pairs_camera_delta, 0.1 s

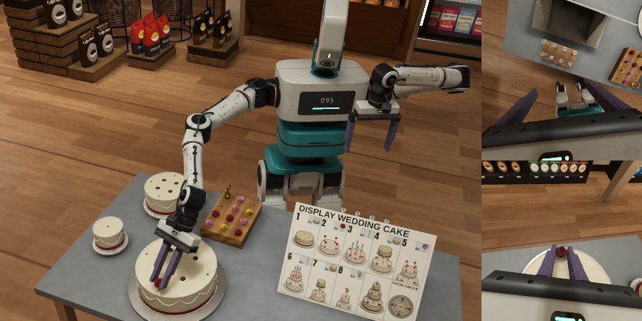R -235 345 1277, -39 92 5, -81 -37 45, 27. L 419 -43 1475, -4 81 59, -99 3 -12, 128. Base. Camera 1979, 4 -81 -59

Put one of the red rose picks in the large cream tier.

R: position x=-1 y=+11 z=+8 rotation rx=-0.1 ry=+0.0 rz=+0.0 grip=-6 | L: position x=+0 y=+0 z=+0 | base forward=+0 left=+0 turn_left=+0.0
